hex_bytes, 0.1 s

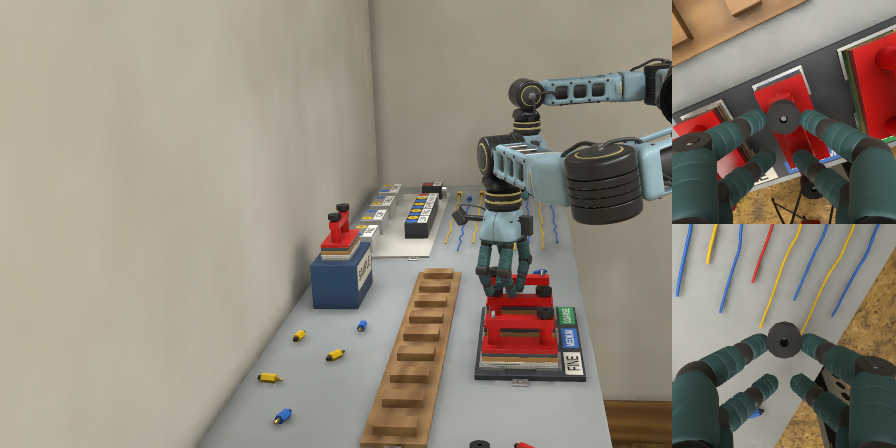R 402 463 2075, 0 100 0, 98 0 21, 22, tips 19 -19 131, 19 20 131, -19 13 129, -19 -13 130. L 251 492 1503, 0 100 1, 56 0 83, 24, tips 19 19 131, 19 -21 131, -19 -14 131, -19 15 131. Base. Camera 596, -2 24 97, 100 6 0

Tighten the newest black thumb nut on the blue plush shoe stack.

800800800800800800F188008008008008008008008008008008008007FD7FA8028017FE81CF088007967D38008A87B98008877B98007787B9800800800
